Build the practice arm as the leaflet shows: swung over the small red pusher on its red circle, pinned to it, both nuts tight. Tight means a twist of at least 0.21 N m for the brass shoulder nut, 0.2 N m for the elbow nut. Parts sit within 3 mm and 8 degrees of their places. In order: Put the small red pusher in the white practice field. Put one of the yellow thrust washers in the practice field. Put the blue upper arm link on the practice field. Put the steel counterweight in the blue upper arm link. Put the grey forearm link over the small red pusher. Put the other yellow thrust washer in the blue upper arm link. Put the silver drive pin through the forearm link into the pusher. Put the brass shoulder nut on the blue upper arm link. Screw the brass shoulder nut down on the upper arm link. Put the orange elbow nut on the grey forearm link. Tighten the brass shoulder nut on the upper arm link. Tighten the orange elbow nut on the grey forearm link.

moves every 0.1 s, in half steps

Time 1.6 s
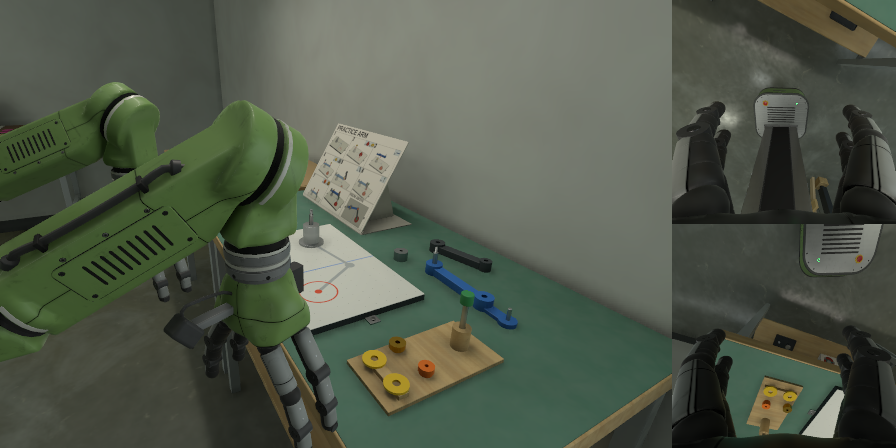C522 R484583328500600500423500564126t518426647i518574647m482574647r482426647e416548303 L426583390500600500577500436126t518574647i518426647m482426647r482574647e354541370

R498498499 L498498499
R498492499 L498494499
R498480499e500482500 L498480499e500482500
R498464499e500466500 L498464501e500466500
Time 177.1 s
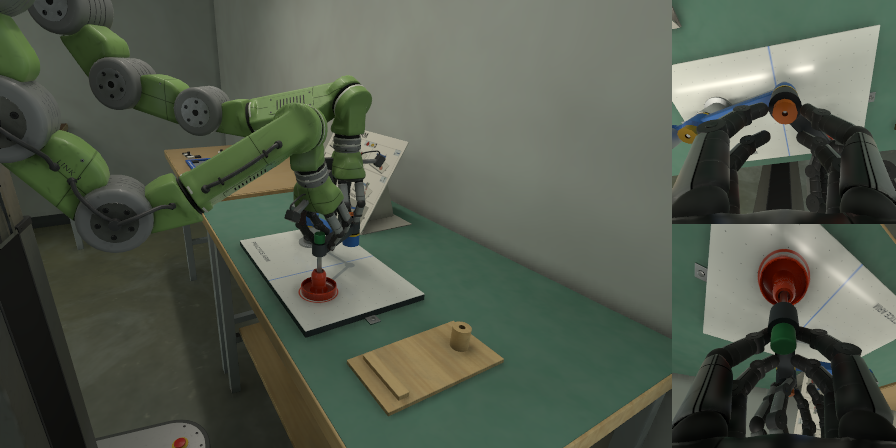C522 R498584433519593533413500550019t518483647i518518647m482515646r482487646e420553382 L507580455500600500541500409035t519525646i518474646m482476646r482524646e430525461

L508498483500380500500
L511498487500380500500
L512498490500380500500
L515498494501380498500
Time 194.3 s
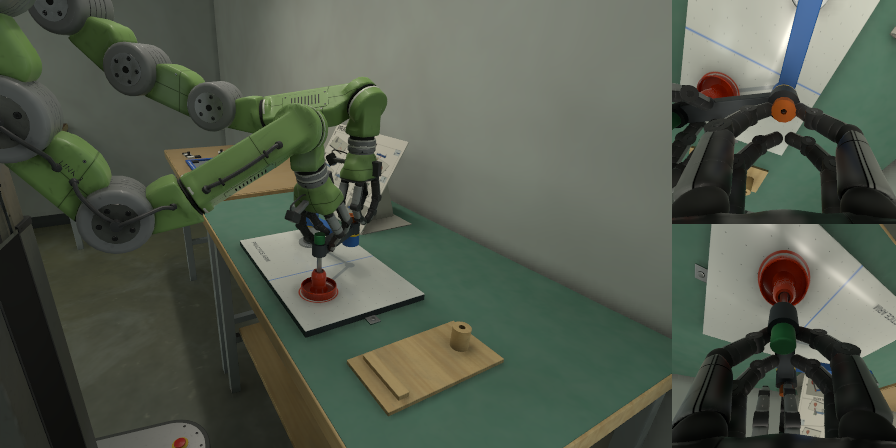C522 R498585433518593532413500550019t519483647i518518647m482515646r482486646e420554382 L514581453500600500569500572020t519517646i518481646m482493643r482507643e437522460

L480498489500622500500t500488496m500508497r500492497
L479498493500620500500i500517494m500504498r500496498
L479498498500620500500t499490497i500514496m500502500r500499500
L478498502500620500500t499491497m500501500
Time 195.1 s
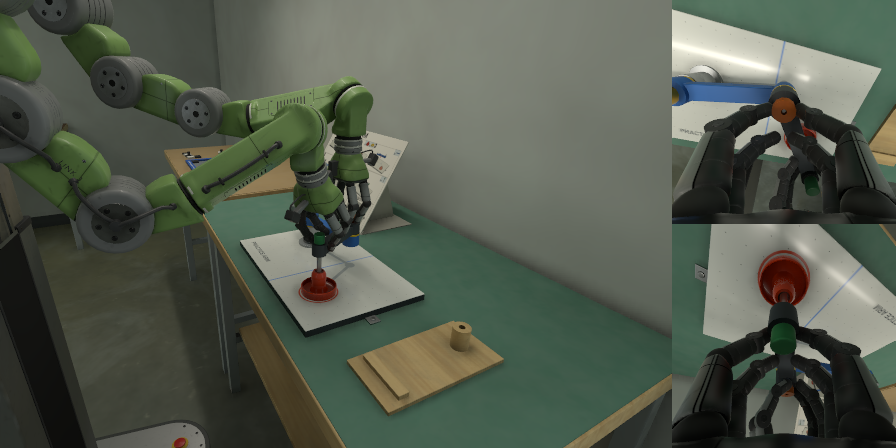C522 R498585433518593532413500550019t519483647i518518647m482515646r482486646e420554382 L507581454500600500556500417021t518518647i518481646m482489645r482512644e431525460

L491500519500620500500i500506498m500499500
L495500520500620500500t500493497i500509497m500503499r500497499
L497500518500618500500t500493498m500504499r500496499
L500498515500600500500t500497500i500503500m500501500r500499500
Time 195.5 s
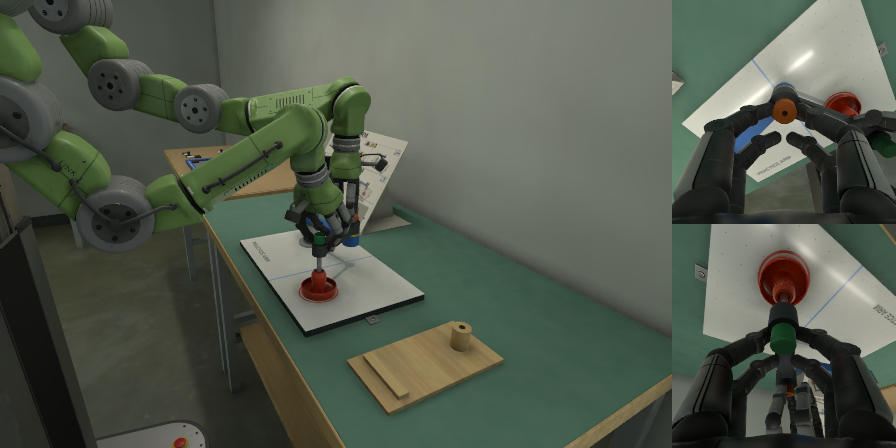C522 R498585433518593532413500550019t519483647i518518647m482515646r482486646e420554382 L507581458500600500474500403021t519519647i518482646m482490644r482510644e430524462

L501498512500578500500t500501500i500499500m500497500r500502500
L500498506502544499500i500498500m500496501r500504501
L497500503502516499500t500502500i500497500m500495501r500505501
L496498499500502500500t500502500i500497500m500496501r500504501
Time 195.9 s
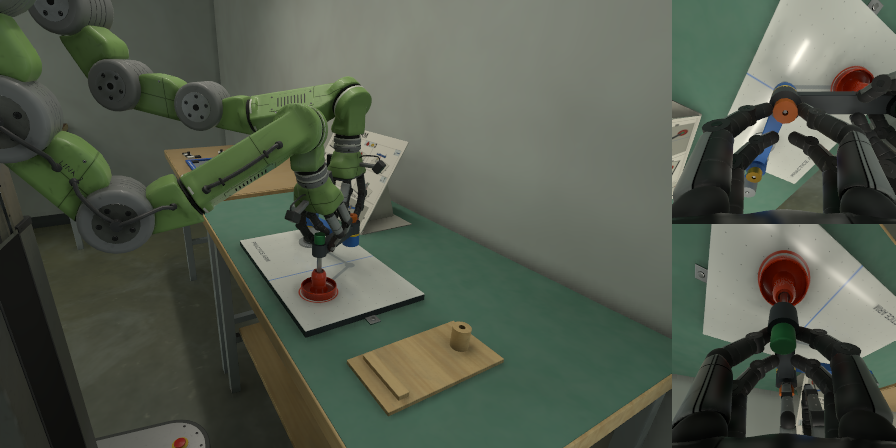C522 R498585433518593532413500550019t519483647i518518647m482515646r482486646e420554382 L507581459500600500448500414026t519521647i518479646m482486645r482514645e430522463

L496498499500494500500t500505499i500494500m500492500r500508500
L495498495500470500500t500505499m500491501r500508501
L495498489500440500500t500503499i500498500m500492501r500508501
L496498485500412500500m500495501
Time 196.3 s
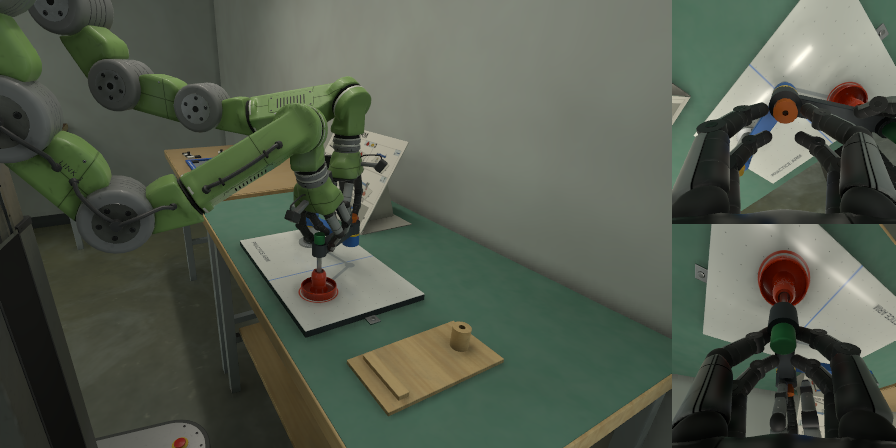C522 R498585433518593532413500550019t519483647i518518647m482515646r482486646e420554382 L507581458499600500477500403035t519526646i518475646m482477646r482522646e430523462

L495498483500390500500t500499500m500497501r500503501
L499498482500382500500r500502501
L503498481500382500500
L508498483500380500500
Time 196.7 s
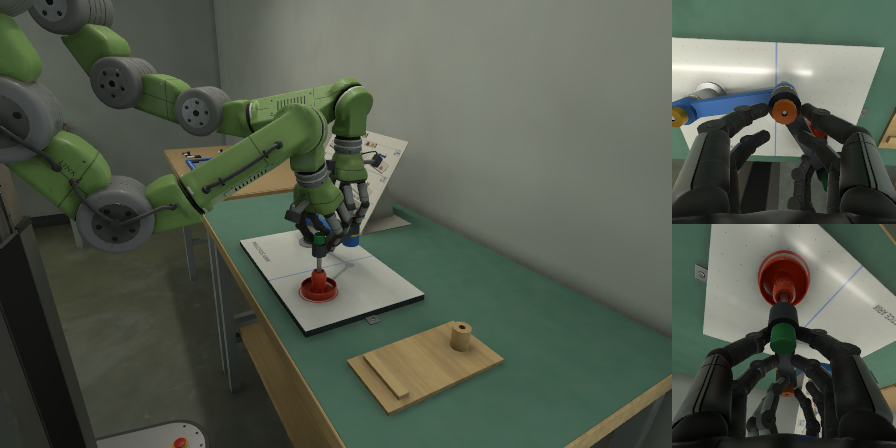C522 R498585433518593532413500550019t519483647i518518647m482515646r482486646e420554382 L507581454499600500559500419034t519525646i518475646m482476647r482525647e431525461

L511498487502380499500
L512498490501380498500
L512498492499380498500
L515498496499380498500i500499500
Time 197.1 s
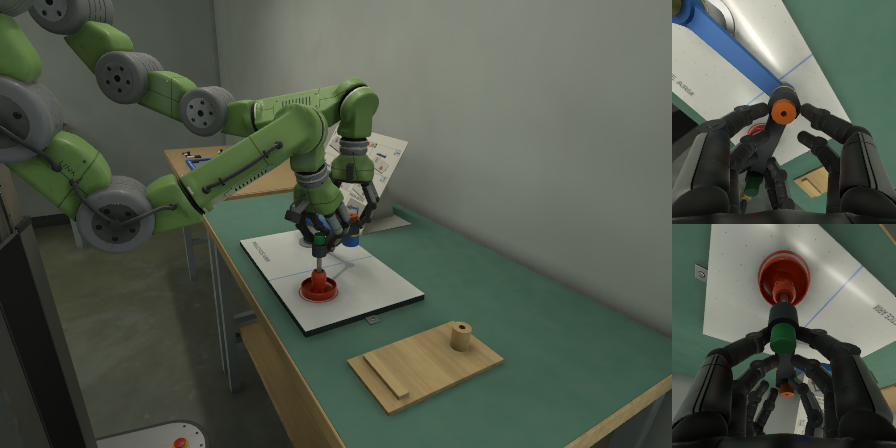C522 R498585433518593532413500550019t519483647i518518647m482515646r482486646e420554382 L511581452500600500600500494033t519525646i518475646m482475647r482525647e433525459

L517496501500380500500
L514498504500380500500
L513498509500380500500
L510498514500380500500
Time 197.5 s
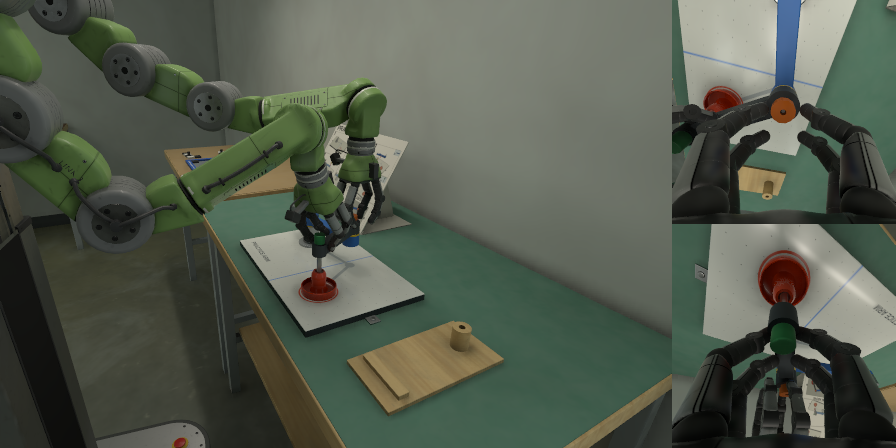C522 R498585433518593532413500550019t519483647i518518647m482515646r482486646e420554382 L515581453500600500567501574034t519525646i518475646m482475647r482525647e437522460

L506496515499380498500
L502498516501380498500
L499498517500380500500
L495496518500380500500
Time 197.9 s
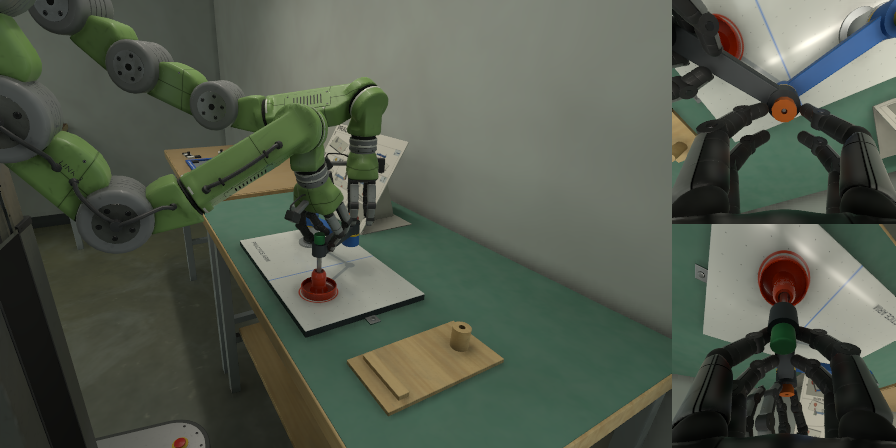C522 R498585433518593532413500550019t519483647i518518647m482515646r482486646e420554382 L516581457500600500485500599034t519525646i518475646m482475647r482525647e438522461

L490498517500380500500
L486498516500382500500
L483498515500380500500
L482498509500380500500
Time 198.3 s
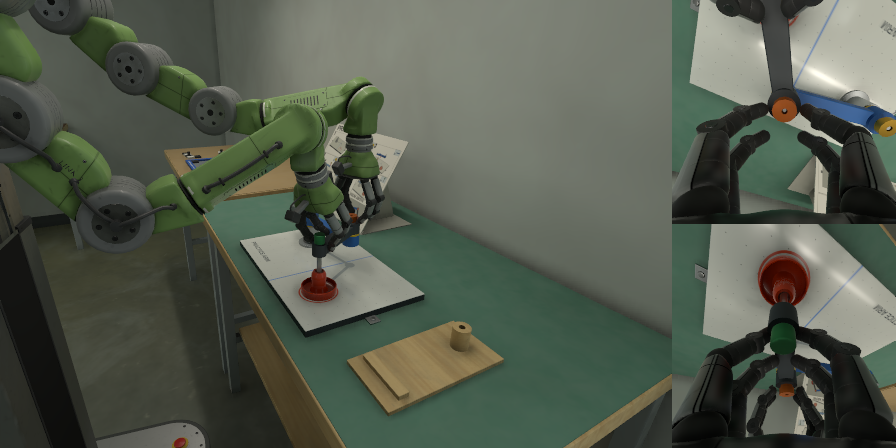C522 R498585433518593532413500550019t519483647i518518647m482515646r482486646e420554382 L513581460500600500414500551034t519525646i518475646m482475647r482525647e436525463

L481498505500380500500
L478498502500382500500
L477498498500384500500t500498500i500502500m500503500r500497500
L482498497502400499500t500496500i500508500m500505500r500495500
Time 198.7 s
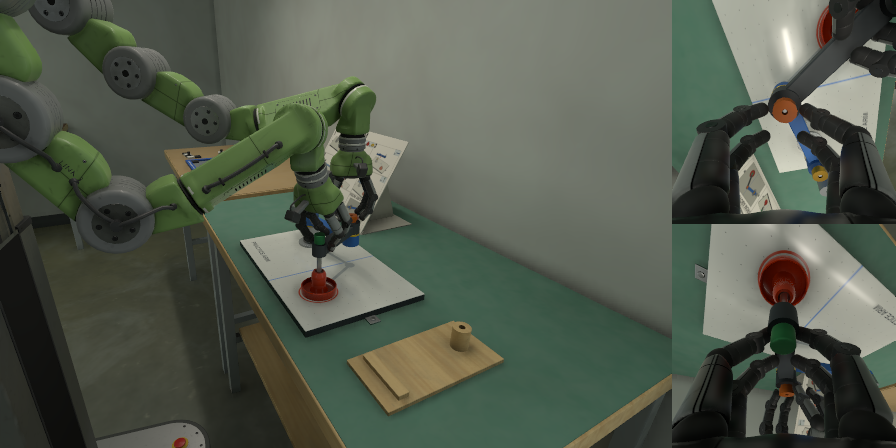C522 R498585433518593532413500550019t519483647i518518647m482515646r482486646e420554382 L510581461500600500405500468033t519524646i518475646m482477647r482524647e433529463

L486498496500422500500t500496500i500509500m500505500r500495500
L491498496500456500500t500496500i500504500m500505500r500495500
Lt500496500m500505500r500495500
L498498499500498500500t500495499i500506498m500507498r500493498
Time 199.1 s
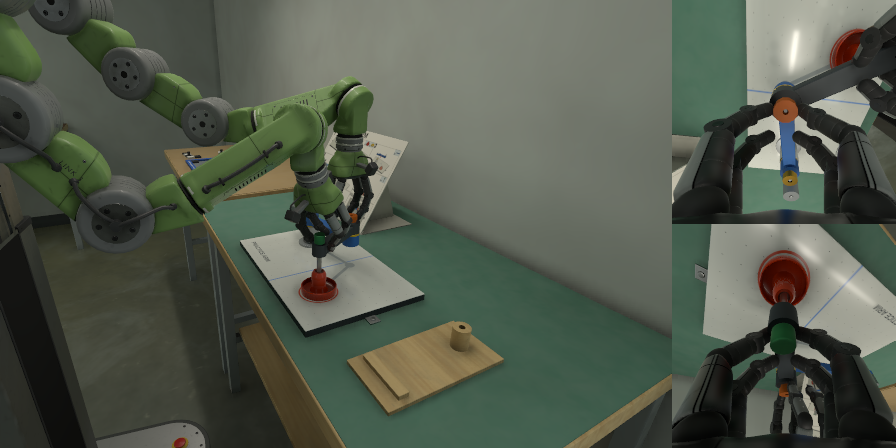C522 R498585433518593532413500550019t519483647i518518647m482515646r482486646e420554382 L509581460500600500417500444023t519520647i518481646m482483647r482518647e432530463

L498498499t500486494i500521491m500520491r500480491
Lt500477489i500533483m500530483r500470483
L498498499500506500500t500478490i500530485m500523487r500477487
L501498502500528500500i500529486m500517492r500483492
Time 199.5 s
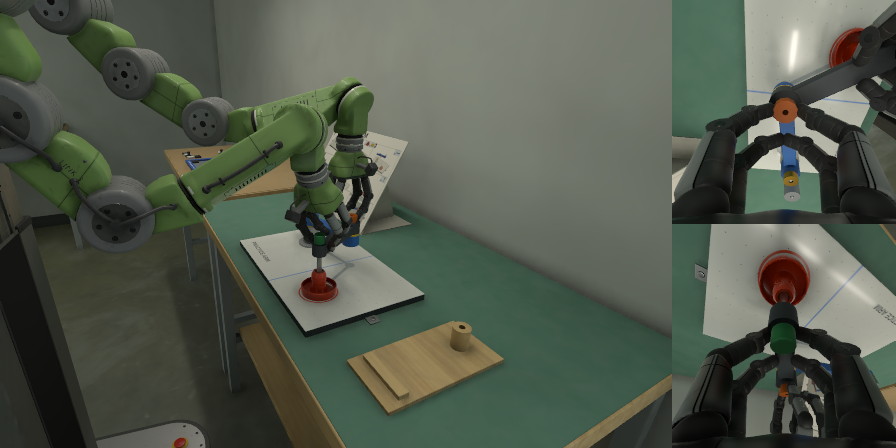C522 R498585433518593532413500550019t519483647i518518647m482515646r482486646e420554382 L509581460500600500415500447019t519519646i518484645m482495641r482505641e432530463

L505498503500554500500t500479491i500528487m500515493r500485493
L509498504500582500500t499480492i500527488r500486494
Rt499526488i501463481m501461472r501536476 L513498503500600500500t499485494i500521492m500509496r500491496
L514498498500608500500t499487495i500519493m500507497r500493497
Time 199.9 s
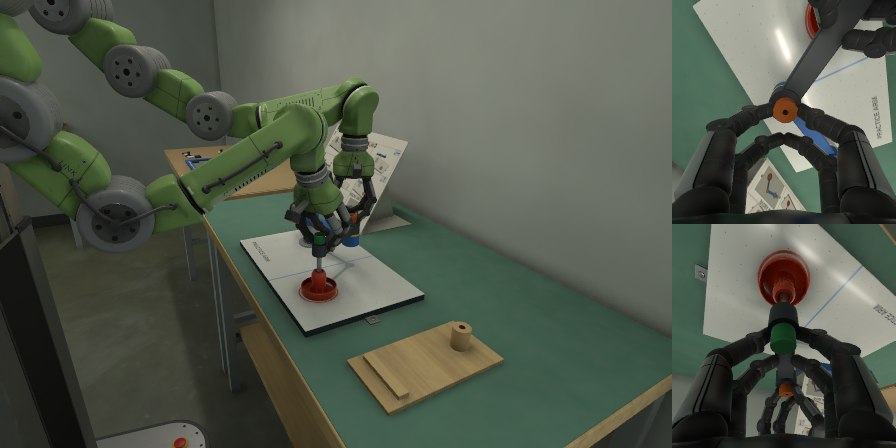C522 R498585433518593532413500550019t518483647i518518647m482515646r482486646e420554382 L511581461499600500400499507019t519519646i518483646m482495642r482506642e434527463

L513498496501610498500
L512498492499610498500t500487495m500507497r500493497
L510498491500610500500i500518493m500506497r500494497
L507498488500612500500
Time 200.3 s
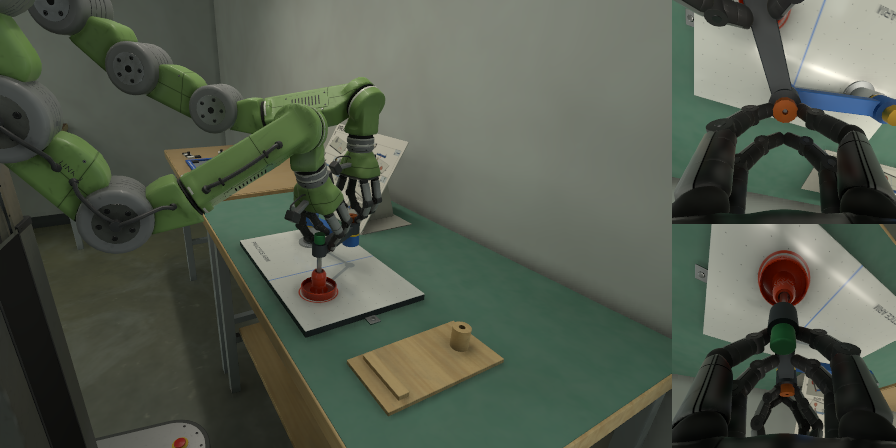C522 R498585433518593532413500550019t518483647i518518647m482515646r482487646e420554382 L515581459500600500436500577020t519519646i518483646m482494642r482506642e437523463

L504498486500612500500t500488496m500505498r500495498
L502498485499610498500
L500498484499610498500m500506497
L496498485502610499500i500517494m500505498
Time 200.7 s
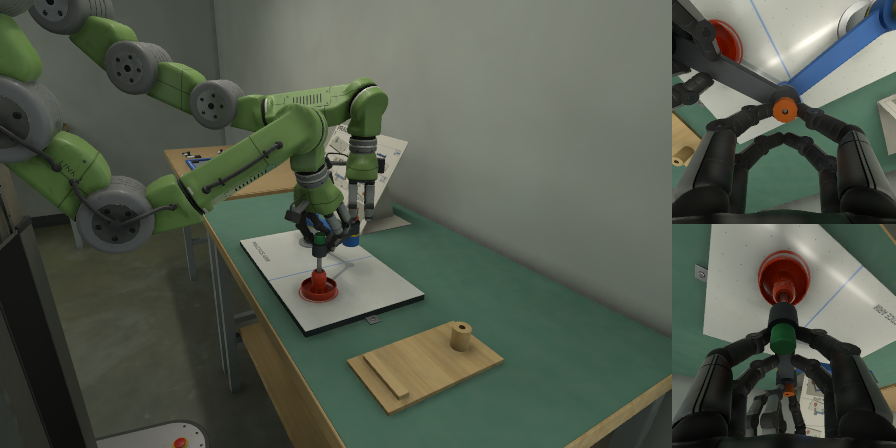C522 R498585433518593532413500550019t518483647i518518647m482515646r482487646e420554382 L516581456500600499513501599020t519519646i518483646m482494643r482506643e438521461

L492498486502610499500t499490497i500515495m500503499r500497499
L488498487500610500500i500515495
L486500487500610500500t500491497i500515495m500502499r500498499
L485500492500610500500t500492497i500514495m500501499r500499499e489512497
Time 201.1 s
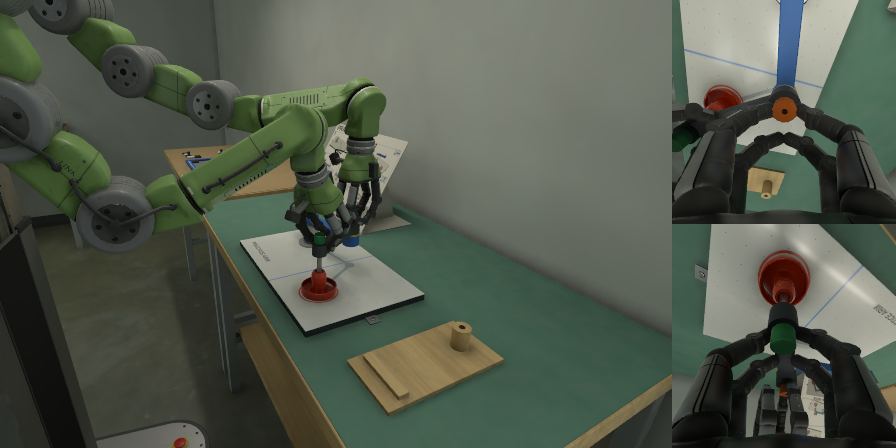C522 R498585433518593532413500550019t518483647i518518647m482515646r482487646e420554382 L514581453500600500581500559020t519518647i518482646m482494643r482507643e437521460

Re500496500 L482500495500610500500t500493497i500513496e489516499
L481500497500610500500i500512496m500499500r500501500
L481500499500608500500t500495498i500509497
L484500502500594500500t500498499i500503499m500501500r500499500
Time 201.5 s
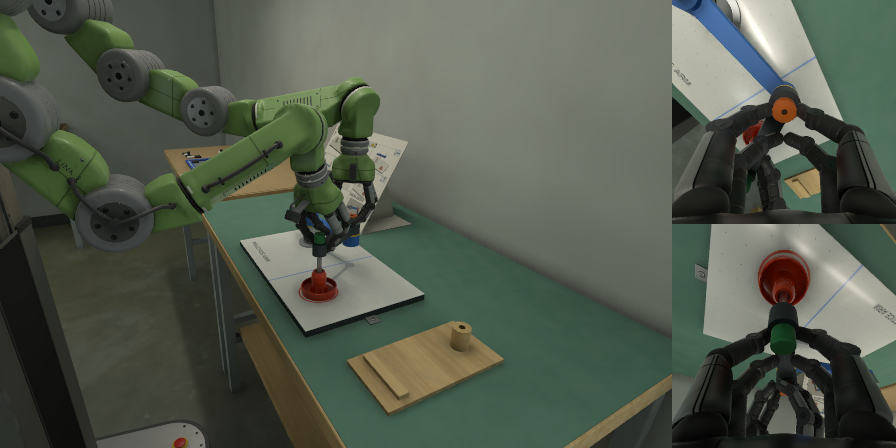C522 R498584433518593532413500550019t518483647i518518647m482515646r482487646e420553382 L510581452499600500599501484021t519518646i518482646m482493643r482508643e434524459

Rt501520492i500471488m500469481r500528484 L487500504499572498500t500501500i500499500m500501500r500499500
Rt500507498i500489497m500488495r500510496 L492500502499540498500m500499500r500501500
Rt500499500i500501500m500501500r500499500 L494500502500514500500t500502500i500499500m500498500r500502500
Rt500499500m500502500r500498500 Lt500503500i500498500m500497500r500503500
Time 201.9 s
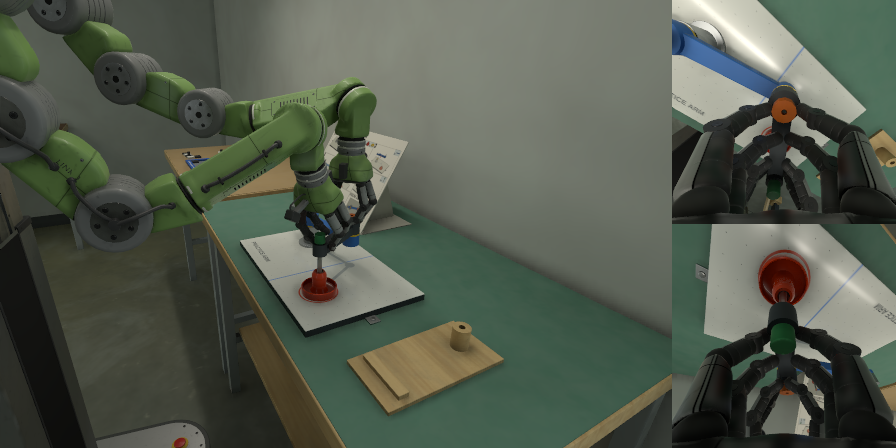C522 R498584432519593533414500550023t518481647i518520648m482516646r482486646e420553382 L509581452500600500592500460024t519520646i518480646m482492643r482509643e432525460

Rt500499499i500502499m500503500r500497500 L498500501500500500500t500506500i500494500m500491501r500509501
Rt500498499i500501499m500503500r500496500 Li500493500m500487502r500512502
Rt500495499i500505499m500506500r500492500 Lt500502501i500493501m500488503r500512503
Rt500490500i500509500m500511501r500487501 L496498501t499500500i500496500m500491502r500509502
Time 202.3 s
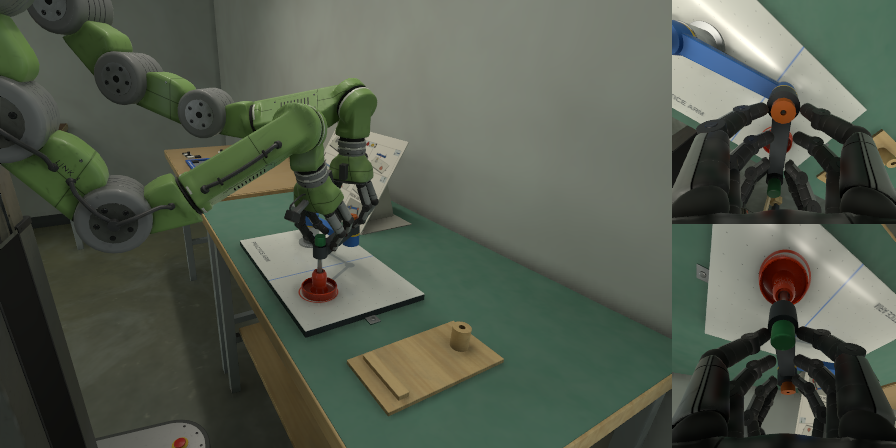C522 R498584432519592533414500550030t518477646i518523647m482520646r482481646e420553382 L509582452500600500592500460036t519525647i518473647m482479645r482521645e433525460

Rm500511500r500488500 Li500501500r500505502
Rm500508500r500492500 Li500502500m500497501r500503501
Ri500502499m500504500
Lt501500500
Rt501500500 Lm500499500
hold
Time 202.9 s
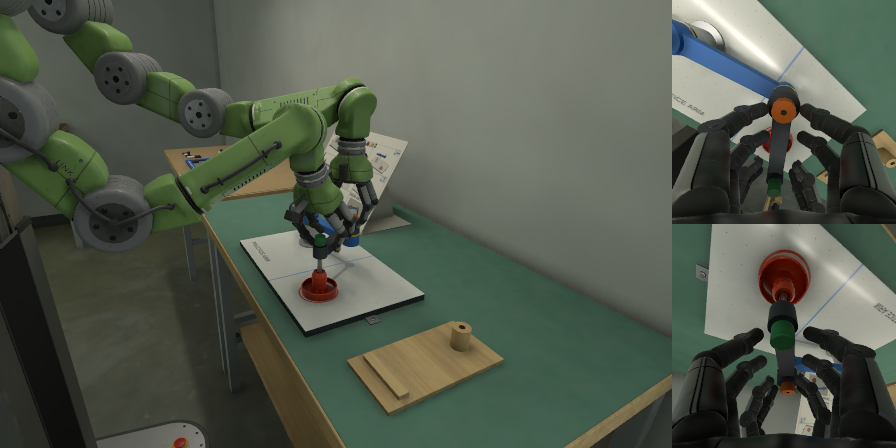C522 R498584432519592533414500550044t518470647i518530646m482530647r482471646e420553382 L509581452500600500592500460034t519525646i518475647m482475647r482524647e432525460

L498498501500496500500
L502498499500474500500
L506498498500446500500
L508498500500418500500
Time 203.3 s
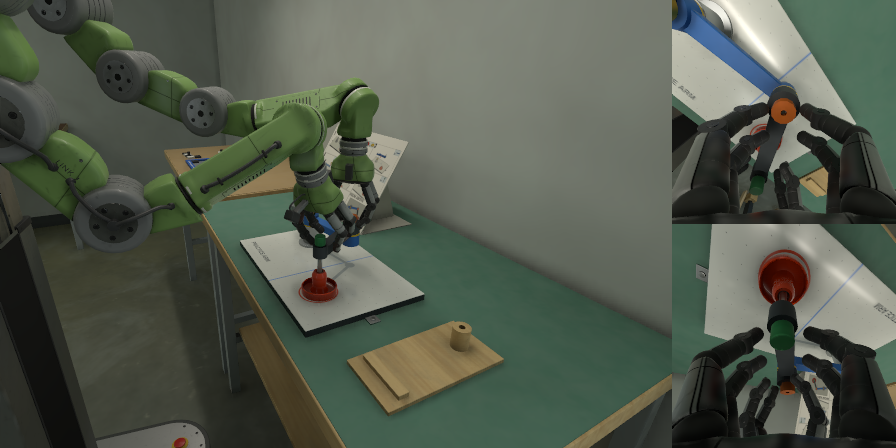C522 R498584432519592533414500550044t519470647i518530646m482530647r482471646e420553382 L510581452499600500599501486034t519525646i518475647m482475647r482524647e434525459

L513498501499402498500
L513498503499394498500
L512498507500390500500
L511498511500390500500
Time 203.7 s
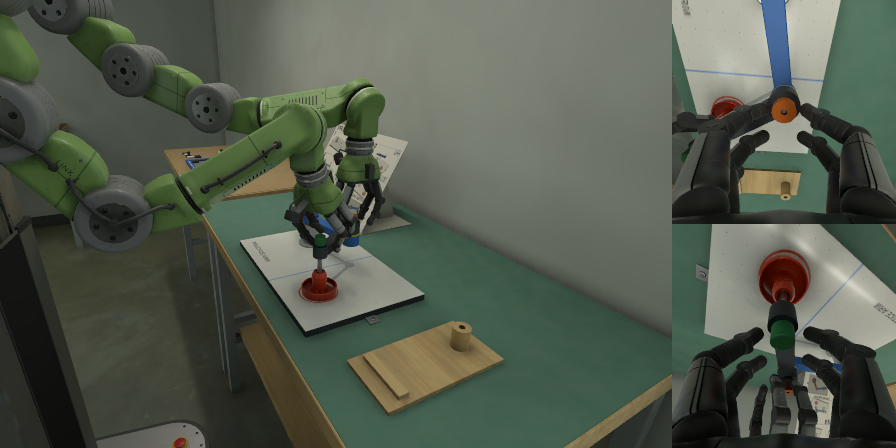C522 R498584432519592533414500550044t519470647i518530646m482530647r482471646e420553382 L514581453500600500580500560034t519525646i518475647m482475647r482524647e436523460

L510498512500392500500
L506496513499392498500
L502498516499392498500
L499498517500390500500
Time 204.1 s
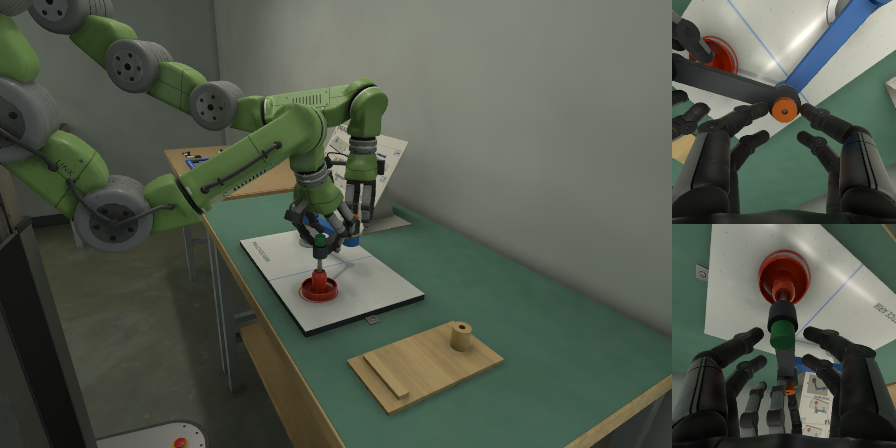C522 R498584432519592533414500550044t519470647i518530646m482530647r482471646e420553382 L516581456500600500512500599034t519525646i518475647m482475647r482524647e438522461

L497498518500394500500
L494498516500410500500
L493498512500430500500
L493498506500460500500
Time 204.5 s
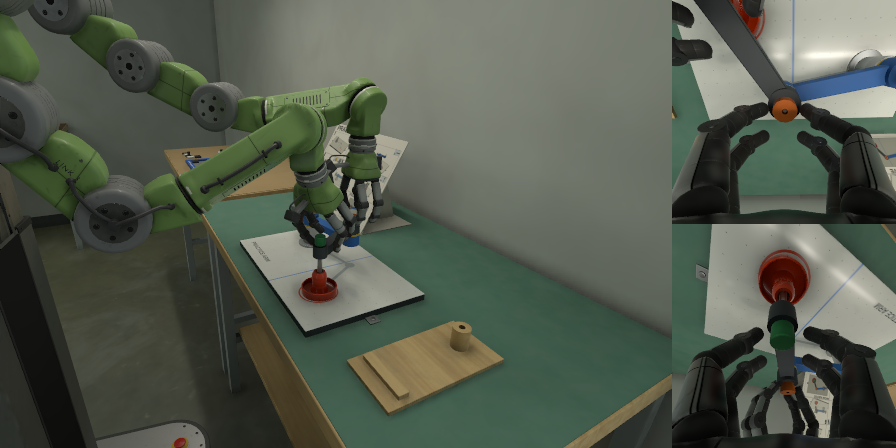C522 R498584432519592533414500550044t519470647i518530646m482530647r482471646e420553382 L515581459500600500453500588034t519525646i518475647m482475647r482524647e438522462

L494498502500486500500
hold
hold
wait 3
R497498503
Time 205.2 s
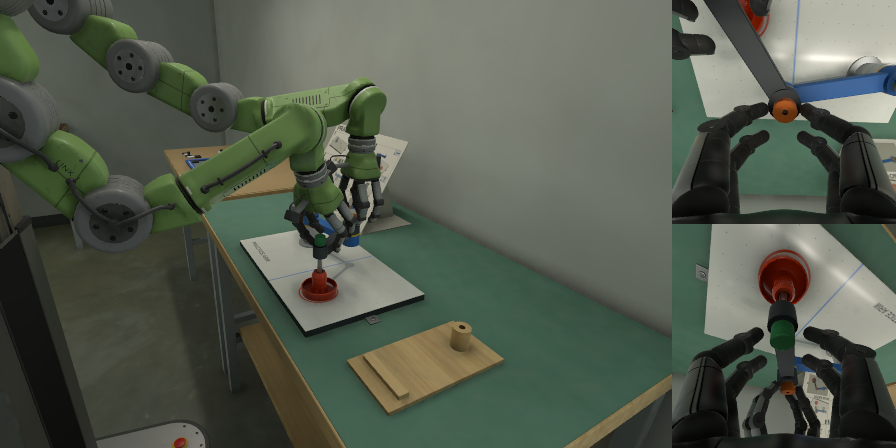C522 R498584432519592533414500550044t519470647i518530646m482530647r482471646e420553382 L515581459500600500451500587034t519525646i518475647m482475647r482524647e438523462

hold
hold
hold
L498498499500514500500
L499496498500526500500t500497500i500503500m500503500r500497500
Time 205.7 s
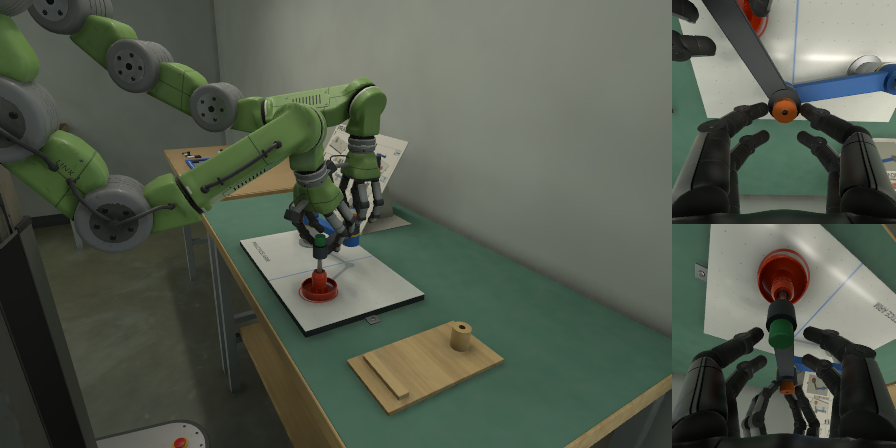C522 R498584433519592533414500550044t519470647i518530646m482530647r482471646e420553382 L515581458500600500454500589034t519525646i518475647m482475647r482524647e438523462

L498496499500520500500t500495500i500505500m500505500r500495500
Li500505500
L496498501t500495500i500505500m500505500r500495500
Lt500496500i500505500m500505500r500495500
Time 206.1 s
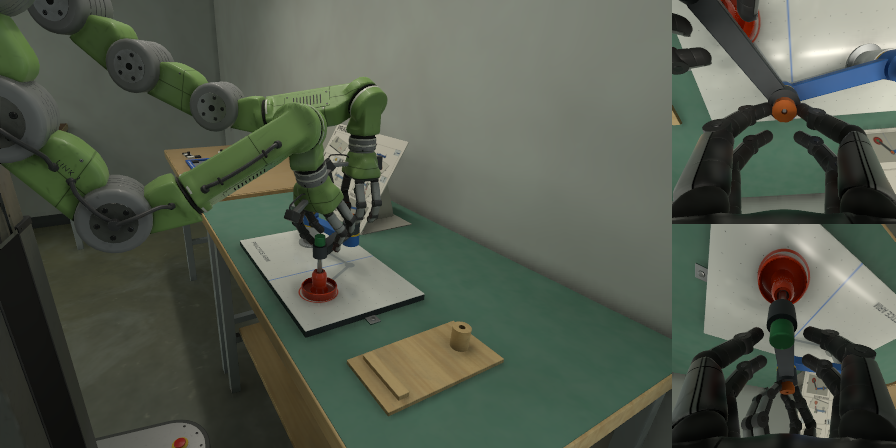C522 R498584433519592533414500550044t519470647i518530646m482530647r482471646e420553382 L515581458500600500462500593024t519520647i518480647m482480647r482520647e438522462

Lt500496499i500506498m500506498r500494498
Lt500487494i500520491m500519492r500481492
Lt500479490i500531484m500528485r500472485
L498498499500502500500t500477489i500533483m500526486r500474486
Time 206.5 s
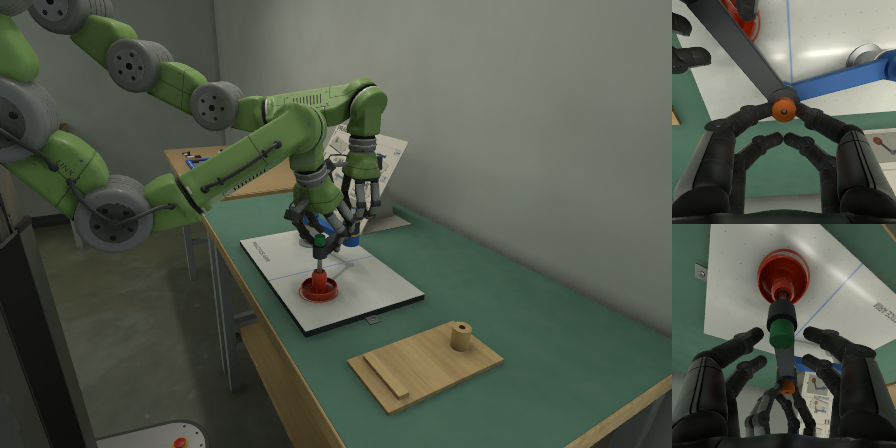C522 R498584433519592533414500550044t519470647i518530646m482530647r482471646e420553382 L515581458500600500462500593019t519517646i518482646m482494641r482505641e438522462

L497496497500520500500t500476488i500535481m500520488r500480488
L498496494500540500500m500520488r500480488
L498496492499548498500
L498496492499550498500t499476488
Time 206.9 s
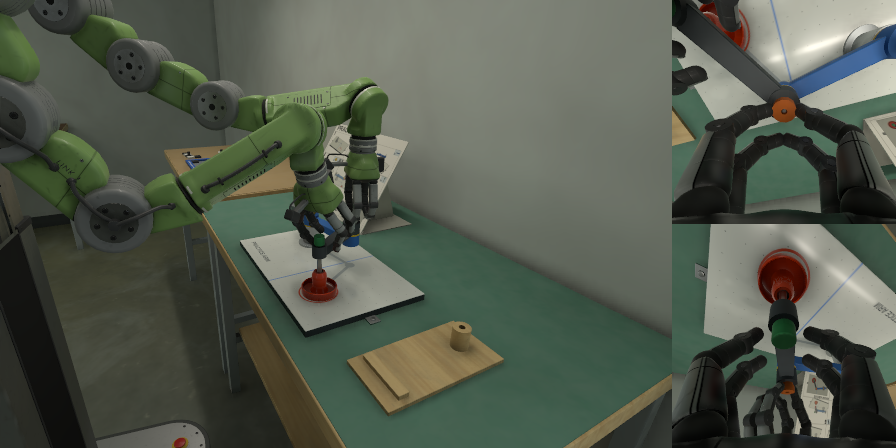C522 R498584433519592533414500550044t519470647i518530646m482530647r482471646e420553382 L516581457500600500485500599019t519517646i518483646m482495641r482505641e438522462

L496496493500550500500
L496496493500550500500
L496496493500550500500
L496496493500550500500
